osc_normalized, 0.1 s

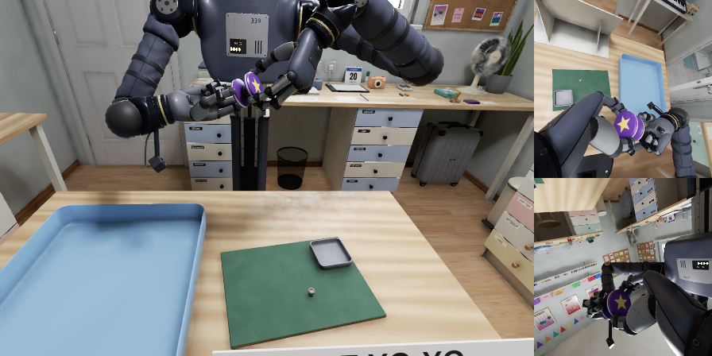R 486 3 354, 26 83 50, -82 46 -34, 48, tips 16 18 124, 23 82 128, 5 80 126, -10 42 56, -22 42 51. L 493 40 375, -26 -83 -49, -79 -11 60, 48, tips 15 -18 124, 22 -82 128, 8 -80 126, -10 -43 56, -22 -42 51. Base. Camera 1038 56 504, -85 2 -52, 0 100 4

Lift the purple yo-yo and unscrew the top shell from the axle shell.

[-0.002, -0.002, 0.001, -0.076, -0.256, -0.160, 0.32, 0.000, 0.000, 0.000, 0.000, 0.000, 0.000, 0.000, 0.000, 0.000, 0.000, 0.000, 0.000, 0.000, 0.000, 0.000, 0.007, 0.002, 0.000, 0.065, 0.187, 0.117, 0.31, 0.000, 0.000, 0.000, 0.000, 0.000, 0.000, 0.000, 0.000, 0.000, 0.000, 0.000, 0.000, 0.000, 0.000, 0.000, 0.000, 0.000, 0.000]
